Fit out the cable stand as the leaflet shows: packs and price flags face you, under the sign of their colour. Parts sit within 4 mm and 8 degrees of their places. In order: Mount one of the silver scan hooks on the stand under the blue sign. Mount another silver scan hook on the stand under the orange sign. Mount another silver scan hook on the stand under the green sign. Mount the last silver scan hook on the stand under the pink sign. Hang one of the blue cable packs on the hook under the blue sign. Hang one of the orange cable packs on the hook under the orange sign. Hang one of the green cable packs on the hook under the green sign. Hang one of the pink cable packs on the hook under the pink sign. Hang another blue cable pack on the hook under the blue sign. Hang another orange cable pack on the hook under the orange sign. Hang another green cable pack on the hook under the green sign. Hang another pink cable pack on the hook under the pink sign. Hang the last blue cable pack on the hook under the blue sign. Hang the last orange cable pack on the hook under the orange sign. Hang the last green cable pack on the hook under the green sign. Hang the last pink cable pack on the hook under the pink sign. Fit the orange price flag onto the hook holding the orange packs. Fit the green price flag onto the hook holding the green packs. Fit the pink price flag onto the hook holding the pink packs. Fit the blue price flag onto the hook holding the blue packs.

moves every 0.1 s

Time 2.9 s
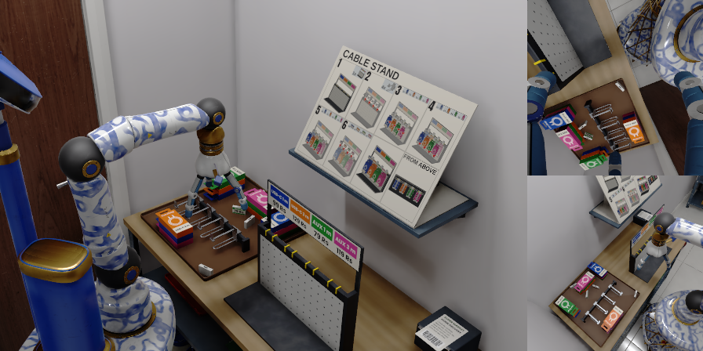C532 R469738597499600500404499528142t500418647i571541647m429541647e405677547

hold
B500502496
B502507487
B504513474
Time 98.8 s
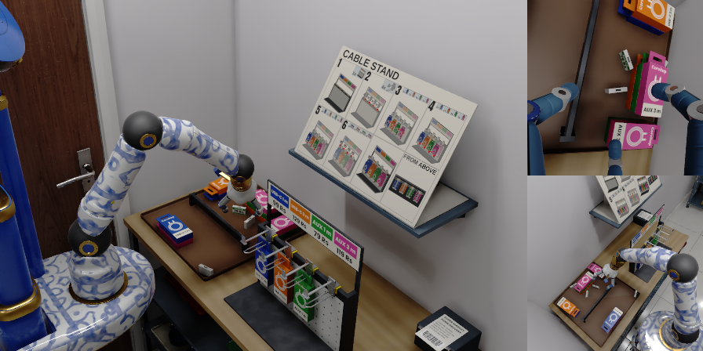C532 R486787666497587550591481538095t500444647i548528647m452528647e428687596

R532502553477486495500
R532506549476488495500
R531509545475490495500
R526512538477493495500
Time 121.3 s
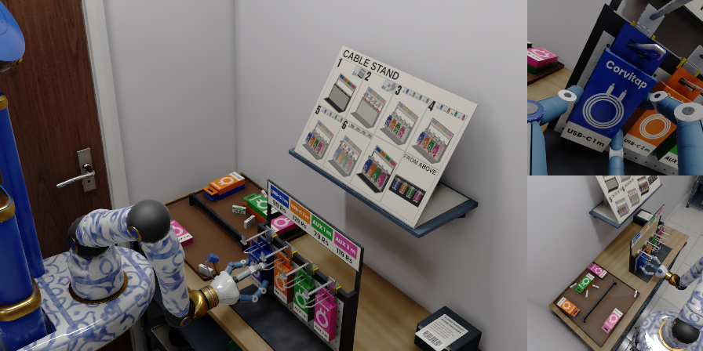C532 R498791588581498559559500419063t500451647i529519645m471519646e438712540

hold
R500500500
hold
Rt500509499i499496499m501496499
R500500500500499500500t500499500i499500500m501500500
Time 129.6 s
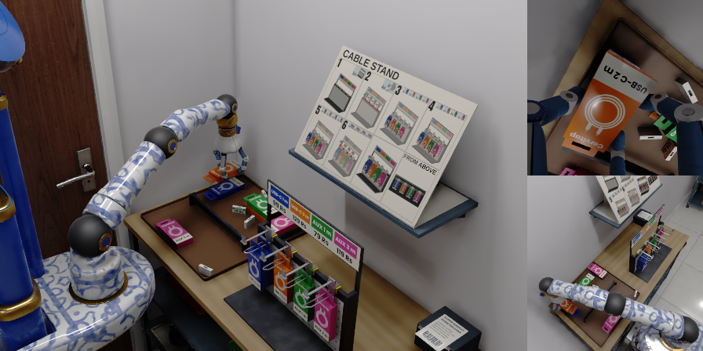C532 R471798725500600500566500425063t500453647i529521646m471521645e428730656

Rt500512498i499493499m501492499
R501493495504501503500t500513498i498492498m502491498
R503483486511502509500t500514498i497492499m503491499
R504472475517503514500
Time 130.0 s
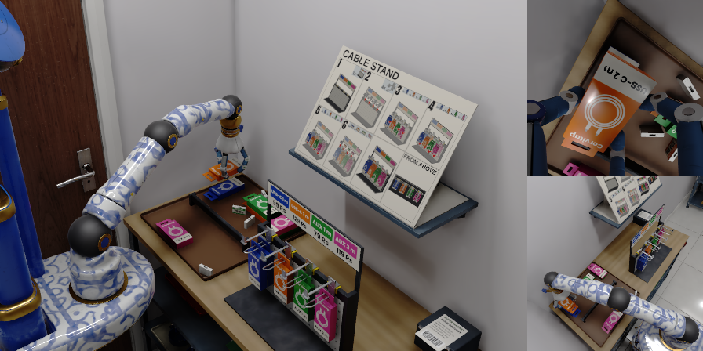C532 R472793721492599511564514424062t500453647i528520645m471521645e429722651

R505465467520505517500
R504462462521507519500i498492499m502491499
R503461458522509519500
R502460455521510519500t500514498i500492499m501491499
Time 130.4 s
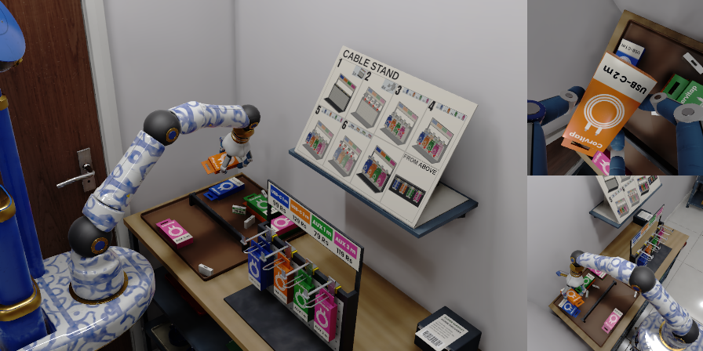C532 R472777706471585543546552428062t500453647i528521646m471521646e434702627

R500460454519510518500
R499462454517511517500t500513498m500491499
R497464453515511517500
R496465452514512516500
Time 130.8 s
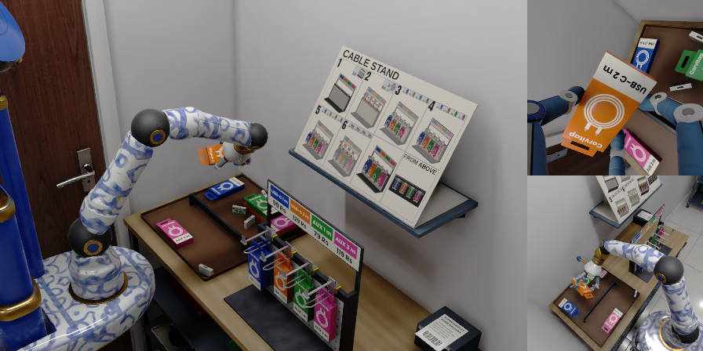C532 R472760686463563568518577438063t500453647i528521646m471521646e431690606

R495467451513512515500t500514498i499491499m501491499
R494469449513513515500
R493471448512514515500t500515498
R493473448512514514500
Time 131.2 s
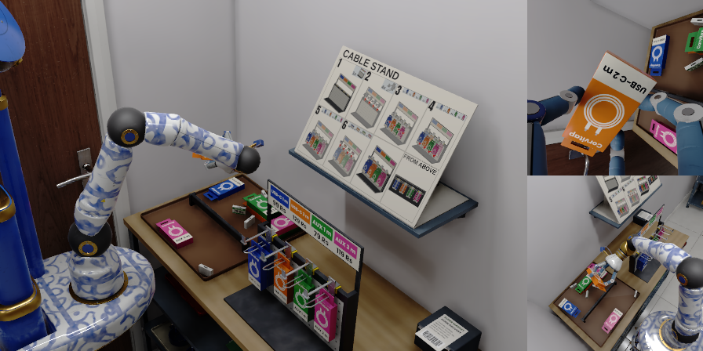C532 R469746665469542585489588453062t500453647i528521646m471521646e420683593

R493475447511515514500
R494479445511516514500t500514498i500491499
R494482443511516514500
R494486442511517514500
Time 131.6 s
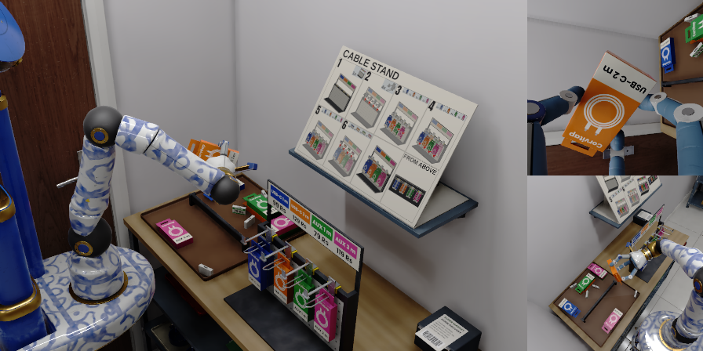C532 R467737641487522597461589474062t500452647i528521646m471520646e408679586

R495491442512518514500
R496495442512518514500
R498500441511518514500
R500506441511519515500
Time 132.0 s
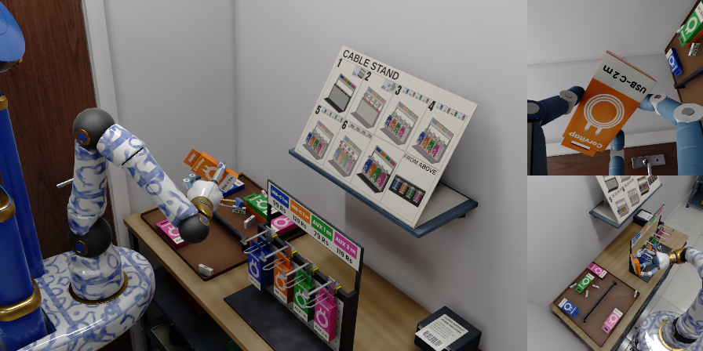C532 R467735615513505599440580504062t500452647i528521646m471520646e404678582

R501511443512520516500
R503517445512519516500i496494498m504494498
R505523447512518516500
R508529451511518516500
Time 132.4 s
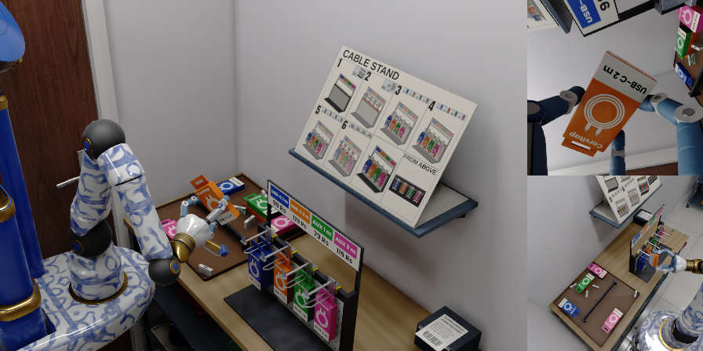C532 R469743591542494591429561536062t500453647i528521645m472521645e410680574

R511535456511518516500
R514540461511516516500e531520467
R517544466511515516500t500514498i497492499m503492499e528524464
R519546471511514516500e524526464
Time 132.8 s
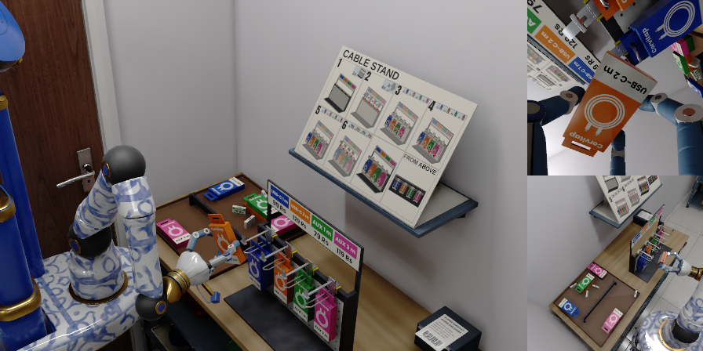C532 R476761575563493577429535562062t500453647i528521645m472521645e423689559

R521547477510513515500e525529469
R524548482510512515500
R528549487510511515500
R528545492509510513500
